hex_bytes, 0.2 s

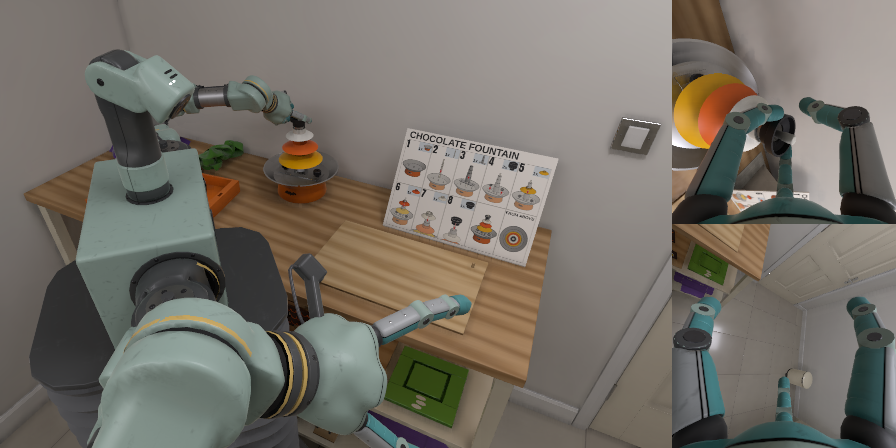R 72 373 269, 69 57 44, 70 -36 -62, 142, tips 0 -82 147, 71 41 147, -71 41 147. L -137 549 1320, 33 56 76, -13 -77 62, 48, tips 0 28 147, 8 -4 145, -51 -27 147. Camera 820, 0 59 81, 100 0 0

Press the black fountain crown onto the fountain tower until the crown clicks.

7FA8037FB8008008000008008008008008008008008008008057FD7FF8108087FDC52800800800800800800800800800
